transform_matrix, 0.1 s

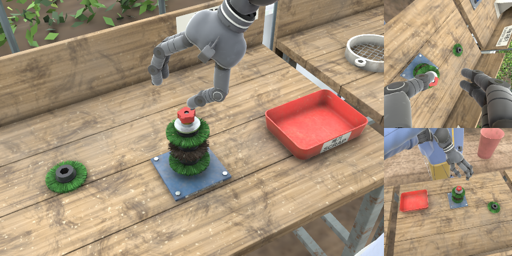R 587 -96 279, 45 33 -83, 78 30 55, 59, tips 0 -42 176, 15 39 178, -15 39 178. Base. Camera 84 307 746, 56 -49 -67, -68 -73 -4
matrix: -0.428 0.782 0.453 0.587 0.895 0.297 0.332 -0.096 0.125 0.548 -0.827 0.279; gripper: 0.059; thumb: 0.000 -0.042 0.176; index: 0.015 0.039 0.178; middle: -0.015 0.039 0.178
base: 0.000 0.000 0.000

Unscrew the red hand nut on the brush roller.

matrix: -0.450 0.782 0.432 0.583 0.893 0.385 0.234 -0.108 0.017 0.491 -0.871 0.272; gripper: 0.061; index: 0.015 0.041 0.178; middle: -0.015 0.041 0.178
